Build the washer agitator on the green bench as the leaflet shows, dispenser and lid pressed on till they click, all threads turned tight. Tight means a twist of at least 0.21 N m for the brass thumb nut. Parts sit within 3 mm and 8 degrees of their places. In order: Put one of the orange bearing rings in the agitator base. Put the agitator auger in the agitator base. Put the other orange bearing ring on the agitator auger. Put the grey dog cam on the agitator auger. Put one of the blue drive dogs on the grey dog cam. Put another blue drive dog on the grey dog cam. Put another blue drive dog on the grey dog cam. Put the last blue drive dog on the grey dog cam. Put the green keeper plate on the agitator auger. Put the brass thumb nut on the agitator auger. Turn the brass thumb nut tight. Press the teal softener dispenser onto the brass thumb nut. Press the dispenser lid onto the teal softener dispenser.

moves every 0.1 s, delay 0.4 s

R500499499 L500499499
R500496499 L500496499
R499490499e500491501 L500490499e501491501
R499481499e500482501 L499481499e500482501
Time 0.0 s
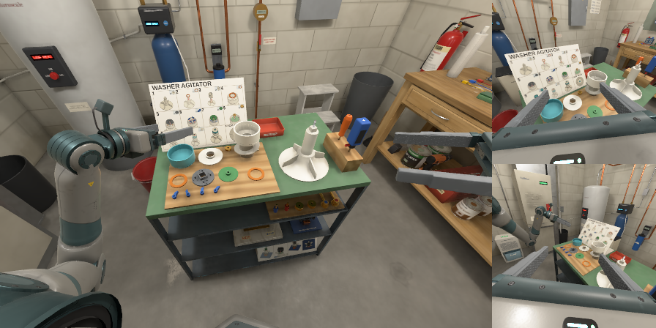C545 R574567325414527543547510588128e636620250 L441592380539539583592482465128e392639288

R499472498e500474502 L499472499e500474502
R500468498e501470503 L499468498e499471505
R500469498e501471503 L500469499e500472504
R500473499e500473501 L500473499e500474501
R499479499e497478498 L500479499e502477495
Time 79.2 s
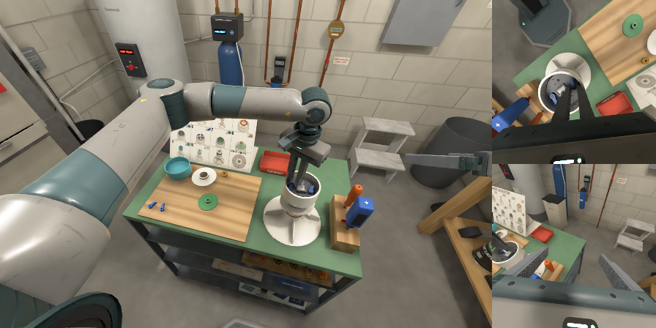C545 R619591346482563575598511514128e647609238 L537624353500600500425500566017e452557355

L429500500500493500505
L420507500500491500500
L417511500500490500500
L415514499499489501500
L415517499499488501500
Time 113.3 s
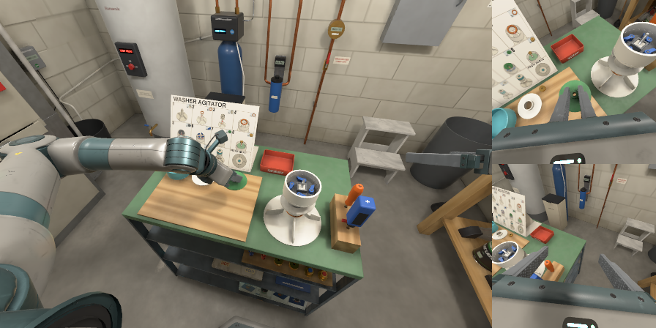C545 R620590347482563575598511514128e648608239 L496625360542580543571500430020e384578335

L572473483501513498500
L567482484501511498500
L555496487501508498500
L540508490501506498500
L522513493
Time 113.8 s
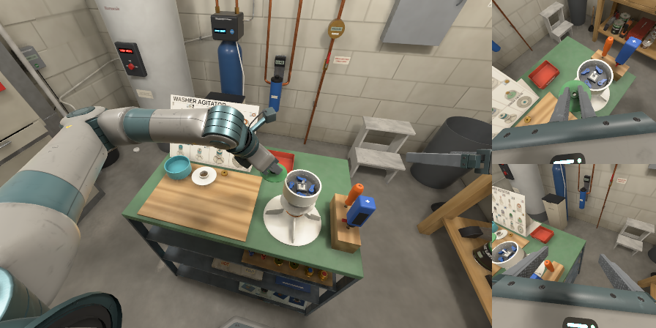C545 R620590347482563575598511514128e648608239 L528608354552579532553500415020e412570350

L509512496
L502507498500501499500
L500503499
hold
hold
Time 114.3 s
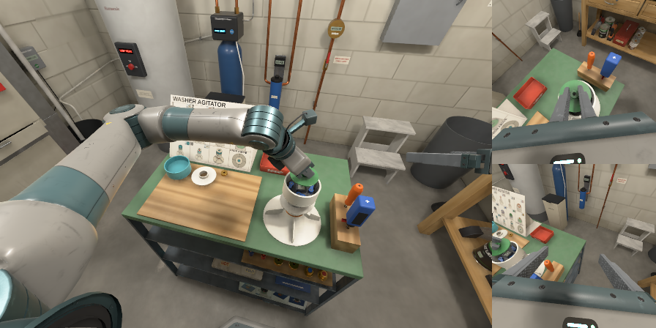C545 R620590347482563575598511514128e648608239 L545610350555578528546500411020e427573353

hold
hold
hold
L497499499
hold
L497499499
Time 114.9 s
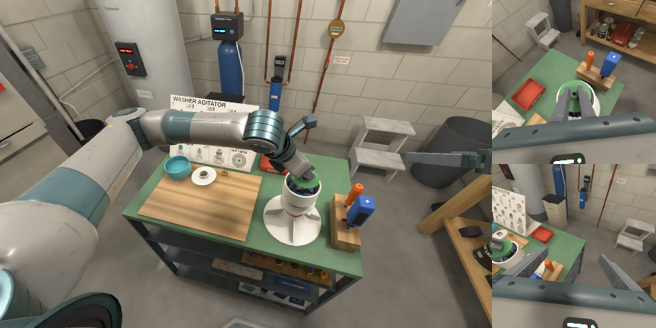C545 R620590347482563575598511514128e648608239 L545611350556578528545500411020e427574352

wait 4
L499501499
L499502498
L499505498
L498505498e499501499
L498506499
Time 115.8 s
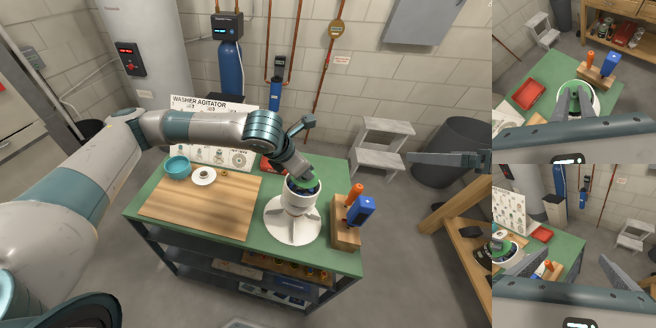C545 R620590347482563575598511514128e648608239 L545612350556578528545500411020e426574352

L498506499
L499507499
L499506499
L499506500
L499506499
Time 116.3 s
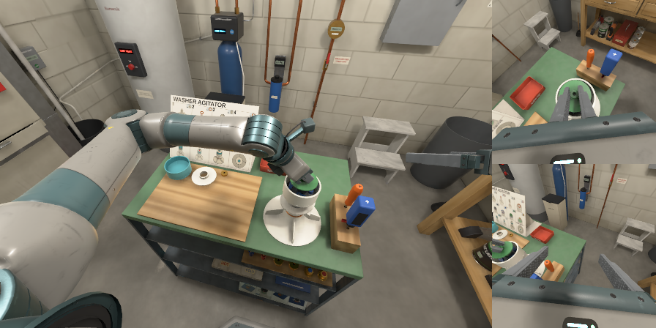C545 R620590347482563575598511514128e648608239 L545615349556578528545500411020e426576352

L498506499
L498506499
L498506499
L499506499
L499506499
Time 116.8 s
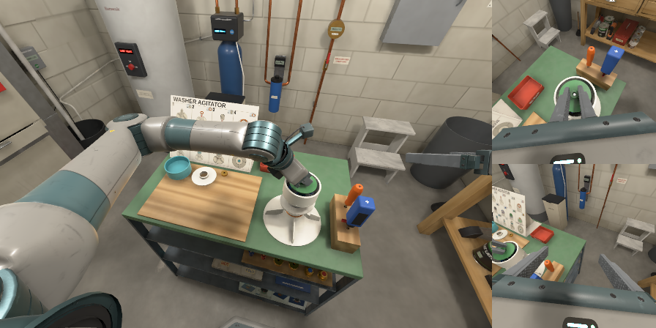C545 R620590347482563575598511514128e648608239 L545618349556578528545500411020e426578351

L499505499
L499504499
hold
L498501499
hold
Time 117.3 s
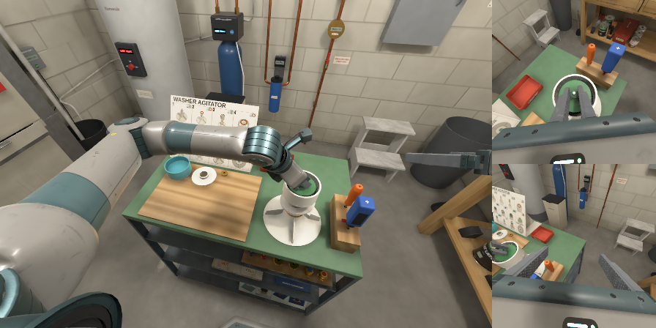C545 R620590347482563575598511514128e648608239 L545621349556578528545500411020e425581351

hold
hold
L499499499500500500514
hold
hold
hold
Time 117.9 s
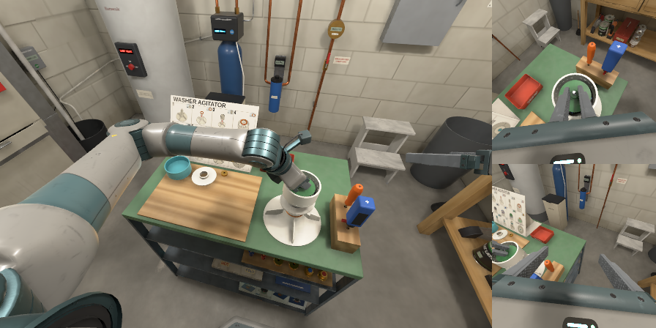C545 R620590347482563575598511514128e648608239 L545622349556578528545500411020e425581351

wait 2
L498496499
L497491498
L495483498
L492476498500499500500
L482472505496495500500e488479503
L470474514491489500500e476477501
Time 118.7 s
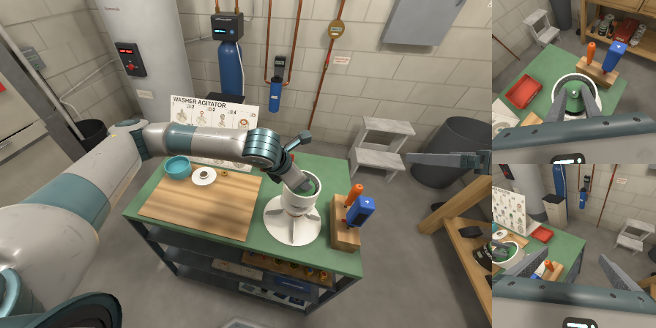C545 R620590347482563575598511514128e648608239 L544621349556578528545500411034e425581351

L456487527485482501500e465486496
L446503537480475501510e459495491
L440519544475467502500
L438528547472461503500
L437534547472455504500
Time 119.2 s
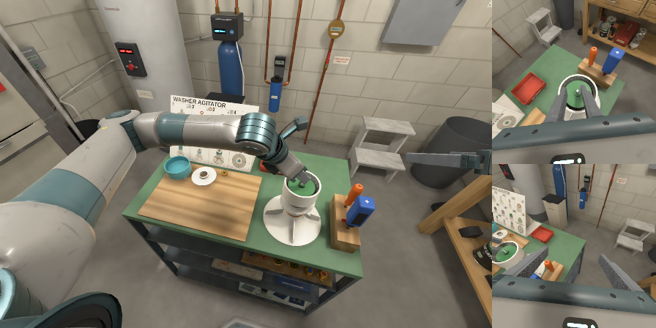C545 R620590347482563575598511515128e648608239 L537611352554580527552494415034e418573351

L438537546472451506500
L439541545474448508500
L440543545476447509500
L441546544480447510500e501508498
L443549542483448511500
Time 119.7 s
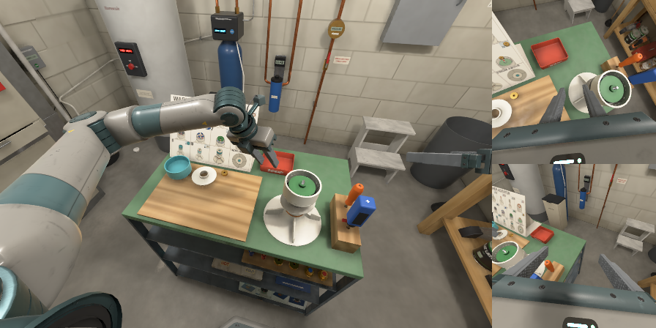C545 R620590347482563575598511514128e648608239 L512621371538591519588472462044e403576346

L446552539487452512500
L452554536490457511500
L461551529493465510500
L472545521496474508500
L483535512498483506500
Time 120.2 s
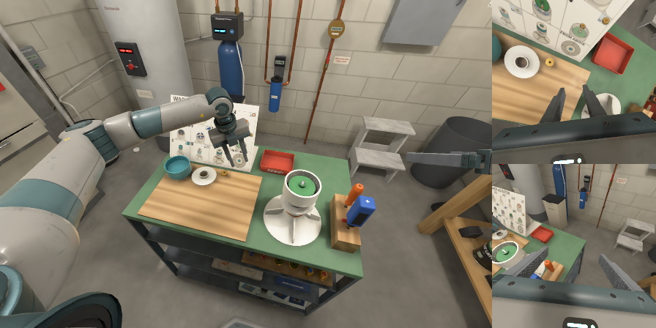C545 R620590346482563575598511514128e648608239 L487641391515599506588484544044e403580345

L492525506500491504500
L497513502501496502500
hold
L499501499
hold
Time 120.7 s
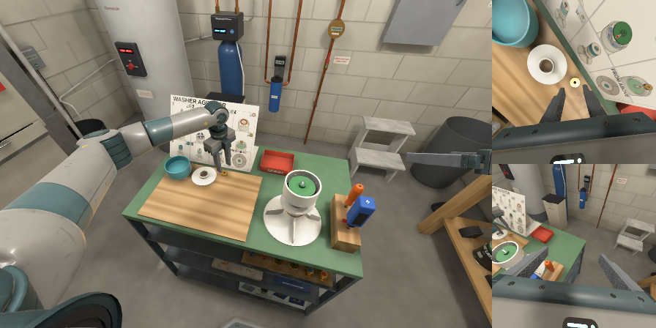C545 R620590346482563575598511514128e648608239 L473661401501600499562500579044e409587344

hold
hold
hold
L500499499
L501499499
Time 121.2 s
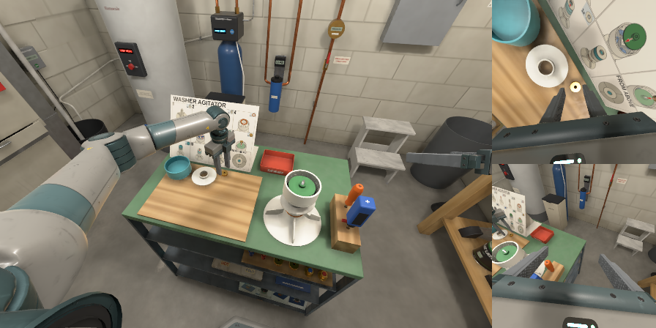C545 R620590346482563575598511514128e648608239 L473664401500600500560500580044e409587344

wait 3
L499501500
L500504501
L500510502
L500515502
L500516501
L499515500
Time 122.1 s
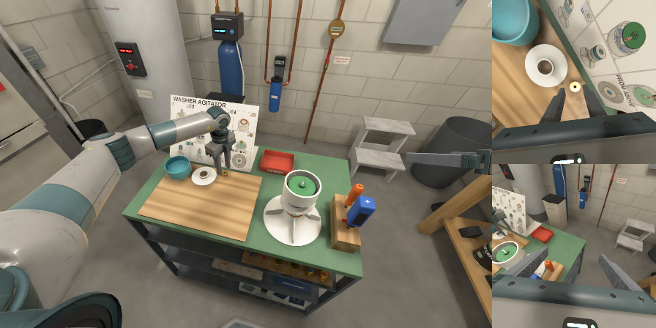C545 R620590346482563575598511514128e648608239 L473664401500600500560500580044e410588345

L499511499
L499507499
hold
hold
hold
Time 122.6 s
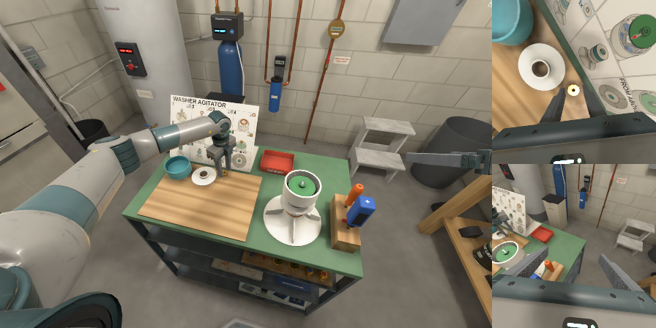C545 R620590346482563575598511514128e648608239 L473670402500600500560500580044e412591344

L499499499500500500460
L499499499500500500460
L499499499500500500461
hold
hold
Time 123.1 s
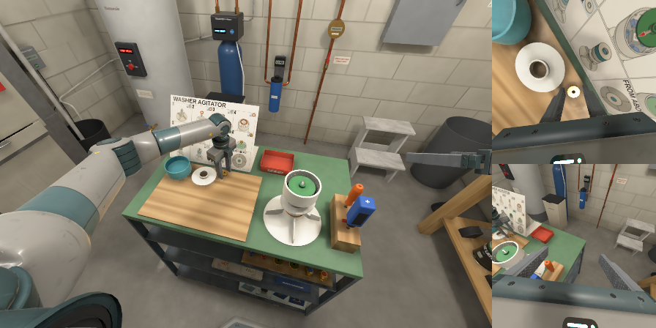C545 R620590346482563575598511514128e648608239 L474672402500600500560500580039e412591344

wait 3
L499495499
L500489499
L503478502500501500500
L508467503500502500500
L518455500500505500500
L529446494500508500500
L540442484500512500500
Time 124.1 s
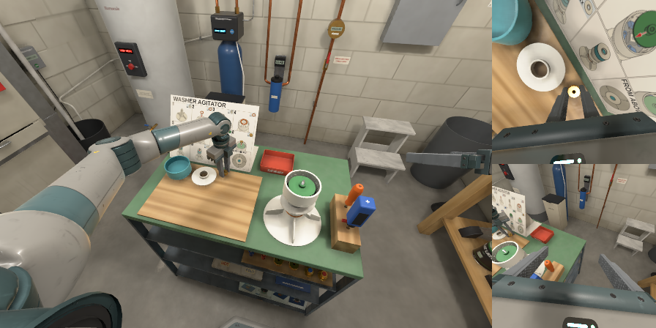C545 R620590346482563575598511514128e648608239 L474669402500600500560500580028e412590344

L547441476499514500500
L551444468499516500500
L553447462499518500500
L554452458500519500500
L554455455500519500500
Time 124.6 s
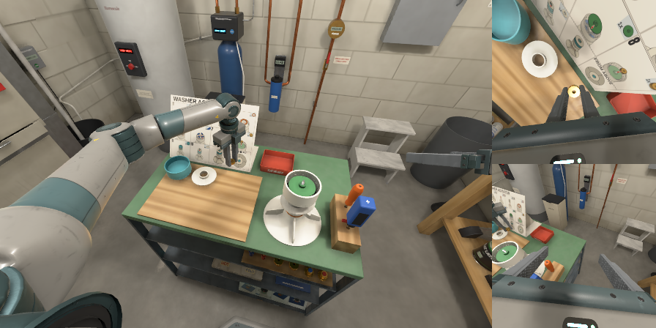C545 R620590346482563575598511514128e648608239 L487647399500600500570500571028e417580349

L555457453499519500500e540474509
L555460451499519500500e541467508
L555463448499518499500e544469506
L554467446499517499500e544469503
L551473446499515499500e546471501
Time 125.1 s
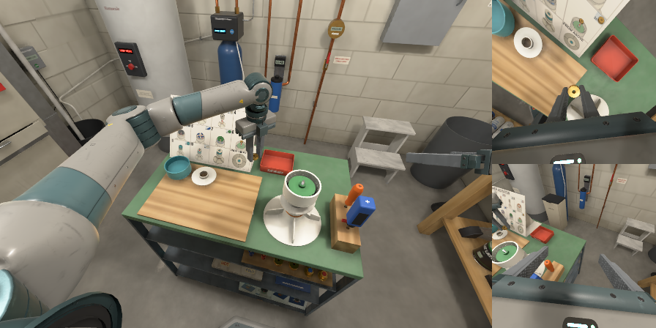C545 R620590346482563575598511514128e648608239 L511626382499600501587500549028e431571353

L547479448499513500500e546476499
Re501501503 L538489453500510500500
L529497460500507500500
L516502472500504499500
L506507482
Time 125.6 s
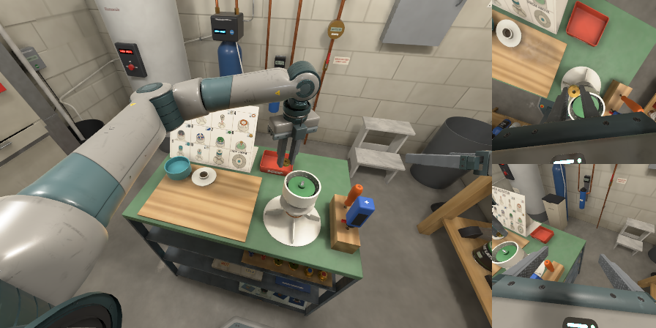C545 R620590346482563575598511514128e648608239 L534613360500600500596500527028e450557355

L501505492499501499500
L499502497
hold
hold
hold
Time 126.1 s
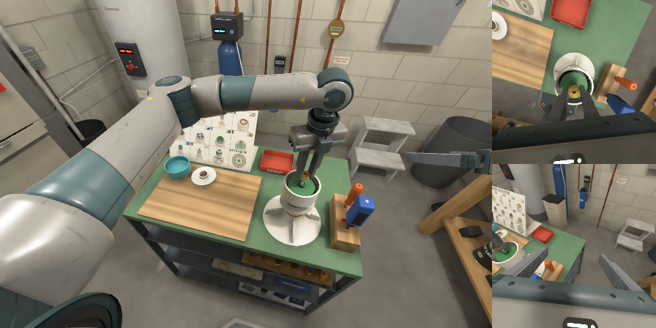C545 R619590347482563575598511514128e648608239 L542614348500600500598500520028e458556355

hold
hold
hold
L498499499
hold
hold
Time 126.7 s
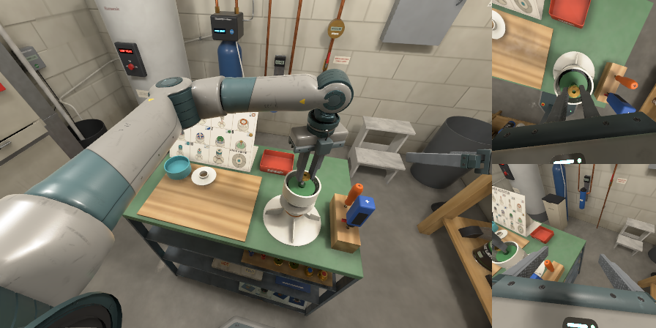C545 R619590346482563575598511514128e648608239 L542614348500600500598500520028e458557354

L498500499
L498501499
L499503499
L499504499
L499506499
L499506499
L498506499
L498506499
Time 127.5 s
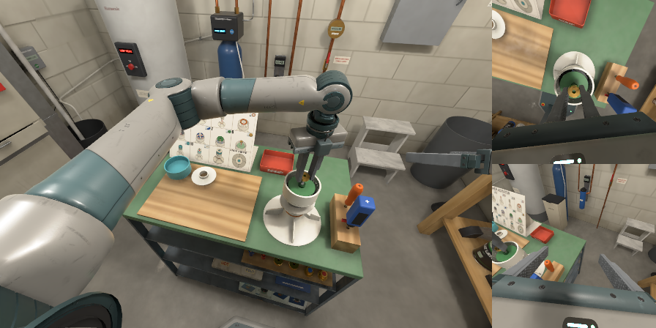C545 R619590346482563575598511514128e648608239 L542615348500600499598500520028e458557354

L498506499
L499505499
L499503499
L499502499
hold
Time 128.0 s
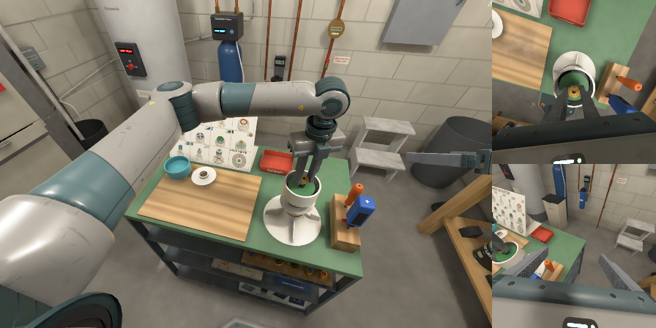C545 R619590346482563575598511514128e648608239 L542618348500600500598500520028e457559354

hold
L498500499500504500500
L498500499500522500500
L498500499500543500500
L499500499500558500500
L499500499500564500500
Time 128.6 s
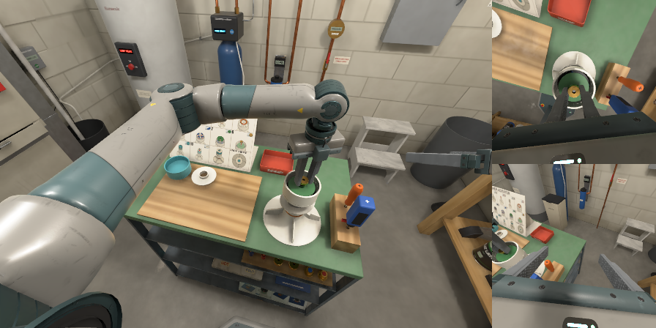C545 R619590347482563575598511514128e648608239 L542619348500600500598500519028e458560354

L499500499500565500500
L499500499500566499500
L499500499500566499500
L499500499500565500500
L499500499500565500500
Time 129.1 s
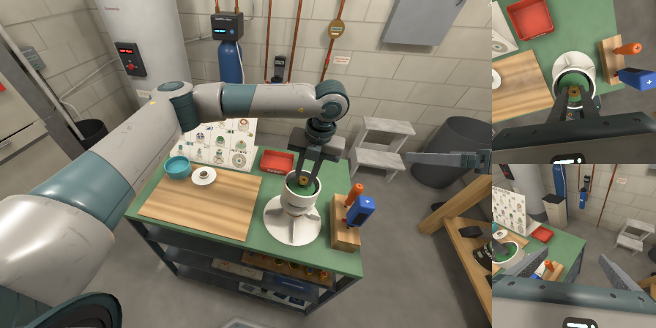C545 R619590347482563575598511514128e648608239 L542619348500600500583500444028e458559354

L499500499500565500500
L499500499500566499500
L499500498500566499500
L499500498500566500500
L499500498500565500500
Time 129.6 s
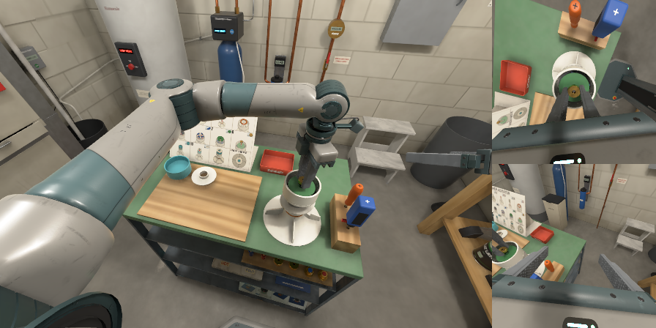C545 R620590347482563575598511514128e648608239 L542619348499600500499500400028e458557354

L499500498500565500500
L499500498500565500500
L499500499500565500500
L499500499500566500500
L499500499500566500500
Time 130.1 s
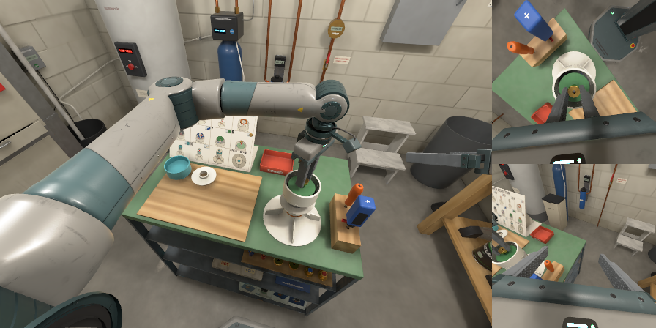C545 R619590346482563575598511514128e648608239 L542619348500600500416500445027e457556354

L499500499500566500500
L499500499500565500500
L499500499500565500500
L499500498500565500500
L499500498500562500500
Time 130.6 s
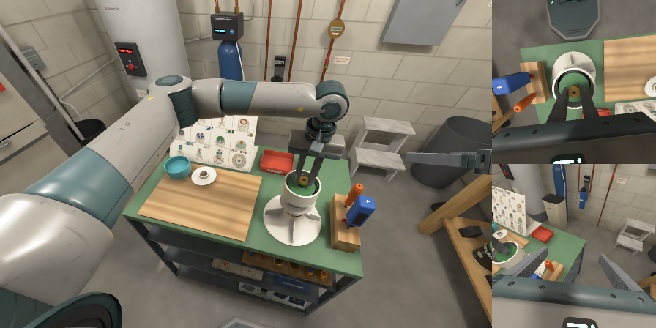C545 R620590346482563575598511514128e648608239 L542619348500600500408500540027e457556355

L499500498500544500500
hold
hold
hold
hold
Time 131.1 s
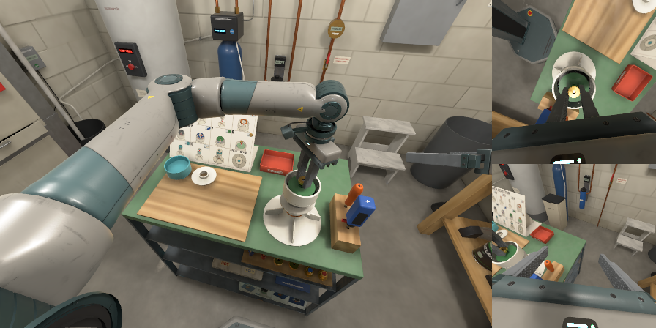C545 R620590346482563575598511514128e648608239 L542619348500600500475500597027e457555354

L499499499500500500500
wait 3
L499499499500500500511
hold
L499499499500498500500
L498500499500482500500
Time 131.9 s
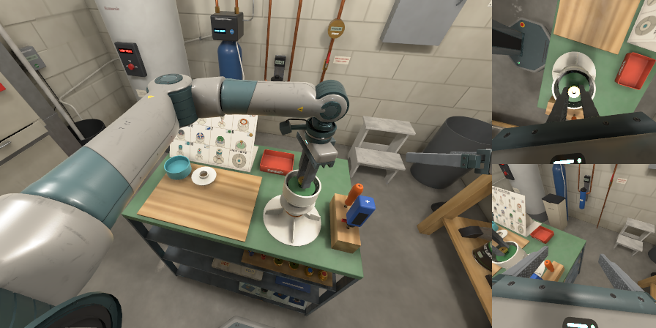C545 R619590346482563575598511514128e648608239 L542619348500600500482500598027e457555354

L498500499500461500500
L498500499500444500500
L499500499500436500500
L499499499500434500500
L499499499500434500500
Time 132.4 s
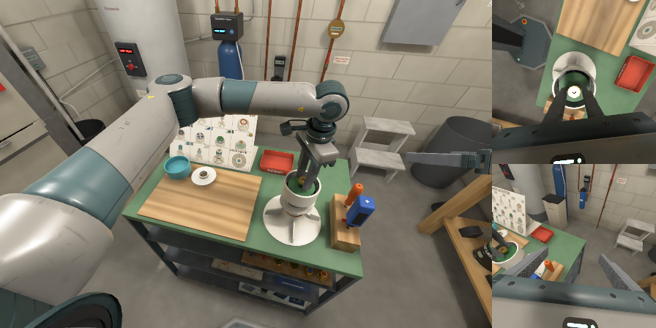C545 R619590346482563575598511514128e648608239 L542620348500600500464500593038e457555355

L498499499500434500500
L498499499500434500500
L498499499500434500500
L499499499500435500500
L499499499500435500500
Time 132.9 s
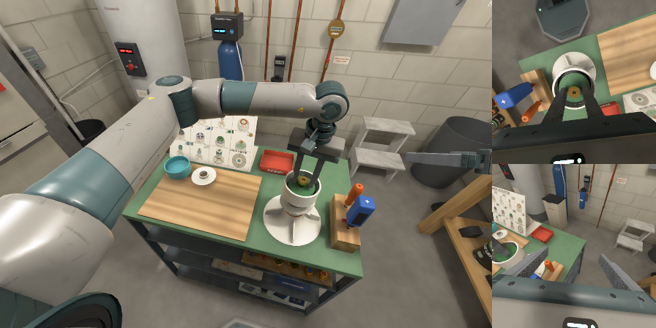C545 R619590346482563575598511514128e648608239 L542620348500600500403500522038e457556354

L499499499500434500500
L499499499500434500500
L498499499500434500500
L499499499501434500500
L499499499501434500500
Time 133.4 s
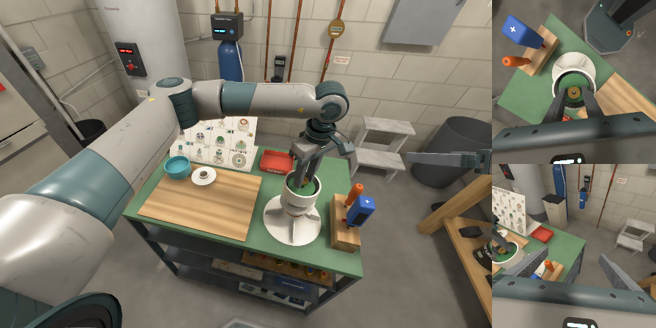C545 R619590346482563575598511514128e648608239 L542620348500600500428500431038e457557354

L499499499500435500500
L499500499500435500500
L498500499500434500500
L498499499500434500500
L498499499500434500500
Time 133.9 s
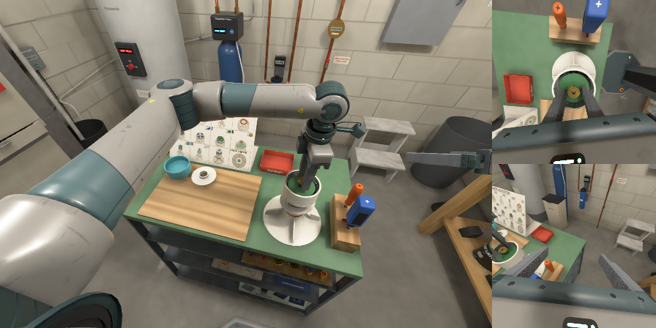C545 R619590346482563575598511514128e648608239 L542620348500600500518500402038e458558354

L498499499500434500500
L499499499501434500500
L499499499501434500500
L499499499500435500500
L499499499500435500500
